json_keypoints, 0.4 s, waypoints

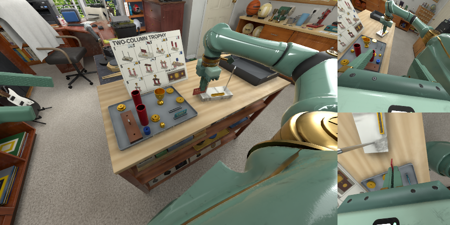R 445 -439 118, 1 1 -100, -96 28 -1, 3. L 429 58 327, -17 -92 -36, -98 12 15, 110. Camera 170 -45 456, 53 -38 -76, -58 -82 0
{"right": {"points": [444.2, -440.0, 238.0, 456.4, -442.0, 118.1, 434.5, -435.7, 117.9]}, "left": {"points": [449.4, 168.3, 371.1, 365.7, 66.0, 337.4, 493.2, 50.8, 317.3]}}

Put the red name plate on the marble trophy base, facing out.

{"right": {"points": [404.1, -575.3, 246.2, 414.0, -579.2, 126.3, 396.0, -570.6, 126.2]}, "left": {"points": [449.1, 167.9, 371.4, 365.3, 65.6, 337.6, 492.8, 50.4, 317.5]}}
